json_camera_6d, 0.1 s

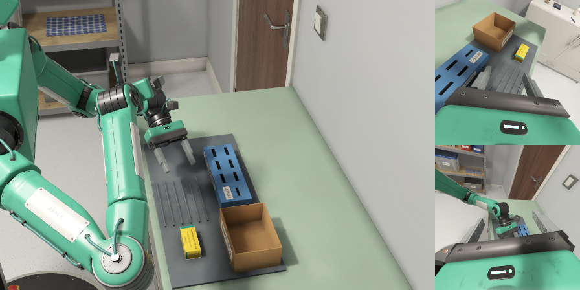R -196 -142 1508, 11 -25 96, 93 -32 -19, 110. L -108 55 1693, 41 87 -25, -85 27 -46, 72. Base. Camera 1214, 2 -79 -61
{"right": {"position": [-0.196, -0.142, 1.508], "rotation": [-0.359, -0.912, -0.197, 0.927, -0.324, -0.187], "gripper": 0.110}, "left": {"position": [-0.108, 0.055, 1.693], "rotation": [0.337, -0.403, -0.851, -0.845, 0.269, -0.462], "gripper": 0.072}, "base": [0.000, 0.000, 0.000]}

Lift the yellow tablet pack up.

{"right": {"position": [-0.196, -0.142, 1.508], "rotation": [-0.360, -0.912, -0.197, 0.927, -0.325, -0.188], "gripper": 0.110}, "left": {"position": [-0.095, 0.112, 1.663], "rotation": [0.273, -0.358, -0.893, -0.905, 0.221, -0.365], "gripper": 0.072}, "base": [0.000, 0.000, 0.000]}
